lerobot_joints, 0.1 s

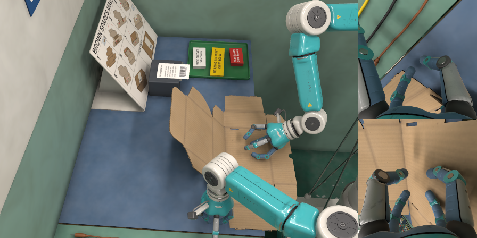R joints 108 11 -120 108 40 -73 7, 465 -11 809, 77 1 -64, -46 70 -54, 45, tips 0 -29 123, 29 0 123, 0 29 123, -28 0 123. L joints 76 40 -72 65 78 -88 -141, 576 256 809, -1 14 -99, 100 -2 -1, 15, tips 0 15 123, 96 0 109, 0 -14 123, -94 0 111. Torso joints 380. Base. Camera 641 736 1821, 5 -64 -77, -100 -7 0
{"right_j1.pos": 107.9, "right_j2.pos": 11.0, "right_j3.pos": -119.6, "right_j4.pos": 107.7, "right_j5.pos": 40.4, "right_j6.pos": -73.0, "right_j7.pos": 7.0, "right_grip.pos": 36, "right_thumb_x.pos": 0.0, "right_thumb_y.pos": -28.8, "right_thumb_z.pos": 123.3, "right_index_x.pos": 28.9, "right_index_y.pos": 0.0, "right_index_z.pos": 123.3, "right_middle_x.pos": 0.0, "right_middle_y.pos": 29.5, "right_middle_z.pos": 123.0, "right_ring_x.pos": -28.1, "right_ring_y.pos": 0.0, "right_ring_z.pos": 123.2, "left_j1.pos": 75.6, "left_j2.pos": 39.7, "left_j3.pos": -71.6, "left_j4.pos": 65.3, "left_j5.pos": 78.0, "left_j6.pos": -87.9, "left_j7.pos": -140.5, "left_grip.pos": 12, "left_thumb_x.pos": 0.0, "left_thumb_y.pos": 14.6, "left_thumb_z.pos": 123.4, "left_index_x.pos": 96.3, "left_index_y.pos": 0.0, "left_index_z.pos": 108.5, "left_middle_x.pos": 0.0, "left_middle_y.pos": -14.1, "left_middle_z.pos": 123.1, "left_ring_x.pos": -93.9, "left_ring_y.pos": 0.0, "left_ring_z.pos": 110.6, "t1.pos": 380.3, "forward.pos": 0.0, "left.pos": 0.0, "turn_left.pos": 0.0}

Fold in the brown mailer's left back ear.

{"right_j1.pos": 107.2, "right_j2.pos": 10.7, "right_j3.pos": -120.3, "right_j4.pos": 107.3, "right_j5.pos": 39.7, "right_j6.pos": -72.7, "right_j7.pos": 7.4, "right_grip.pos": 43, "right_thumb_x.pos": 0.0, "right_thumb_y.pos": -29.0, "right_thumb_z.pos": 123.5, "right_index_x.pos": 44.1, "right_index_y.pos": 0.0, "right_index_z.pos": 126.4, "right_middle_x.pos": 0.0, "right_middle_y.pos": 39.2, "right_middle_z.pos": 124.7, "right_ring_x.pos": -28.4, "right_ring_y.pos": 0.0, "right_ring_z.pos": 123.3, "left_j1.pos": 77.1, "left_j2.pos": 43.8, "left_j3.pos": -72.9, "left_j4.pos": 74.8, "left_j5.pos": 79.8, "left_j6.pos": -90.6, "left_j7.pos": -132.7, "left_grip.pos": 12, "left_thumb_x.pos": 0.0, "left_thumb_y.pos": 14.5, "left_thumb_z.pos": 123.3, "left_index_x.pos": 96.3, "left_index_y.pos": 0.0, "left_index_z.pos": 108.6, "left_middle_x.pos": 0.0, "left_middle_y.pos": -14.4, "left_middle_z.pos": 123.3, "left_ring_x.pos": -98.9, "left_ring_y.pos": 0.0, "left_ring_z.pos": 106.6, "t1.pos": 379.2, "forward.pos": 0.0, "left.pos": 0.0, "turn_left.pos": 0.0}
